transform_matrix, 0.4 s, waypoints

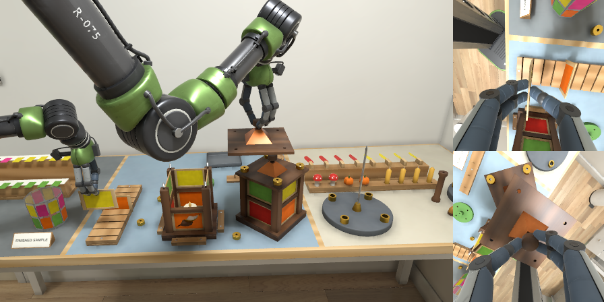R 585 -206 359, -1 -5 -100, -20 -98 6, 16, tips 0 -17 144, 12 16 146, -12 17 146. L 302 166 160, -4 -7 -100, 76 64 -8, 0, tips 0 9 145, 12 -7 146, -12 -6 146. Base. Camera -35 -636 624, 69 59 -42, 64 -77 -4
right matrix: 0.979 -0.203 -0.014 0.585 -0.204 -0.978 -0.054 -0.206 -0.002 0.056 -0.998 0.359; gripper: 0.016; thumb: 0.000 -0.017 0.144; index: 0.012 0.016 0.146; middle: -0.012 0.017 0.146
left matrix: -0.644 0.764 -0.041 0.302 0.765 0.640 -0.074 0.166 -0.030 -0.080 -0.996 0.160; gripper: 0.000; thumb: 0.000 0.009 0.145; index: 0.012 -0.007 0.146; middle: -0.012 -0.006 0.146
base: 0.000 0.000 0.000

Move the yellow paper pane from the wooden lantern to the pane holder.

right matrix: 0.979 -0.203 -0.014 0.585 -0.204 -0.978 -0.054 -0.206 -0.003 0.056 -0.998 0.360; gripper: 0.001; thumb: 0.000 0.006 0.133; index: 0.012 -0.004 0.138; middle: -0.012 -0.004 0.137
left matrix: -0.644 0.764 -0.038 0.294 0.764 0.641 -0.073 0.176 -0.031 -0.076 -0.997 0.100; thumb: 0.000 -0.001 0.140; index: 0.012 -0.001 0.143; middle: -0.012 0.002 0.143
